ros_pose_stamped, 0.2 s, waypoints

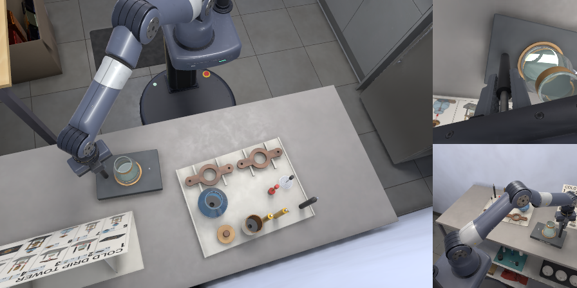R 512 -432 130, 0 -1 -100, -39 92 0, 17. Base. Camera 878 -243 1103, -33 19 -92, 28 95 9
pose: {position: {x: 0.5121, y: -0.4324, z: 0.1295}, orientation: {x: 0.200, y: -0.980, z: 0.002, w: 0.002}}
gripper: {position: 0.0170}
base: {forward: 0.0000, left: 0.0000, turn_left: 0.000}

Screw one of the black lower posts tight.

pose: {position: {x: 0.5114, y: -0.4329, z: 0.1286}, orientation: {x: -0.034, y: -0.999, z: 0.003, w: -0.003}}
gripper: {position: 0.0000}
base: {forward: -0.0001, left: 0.0000, turn_left: 0.000}
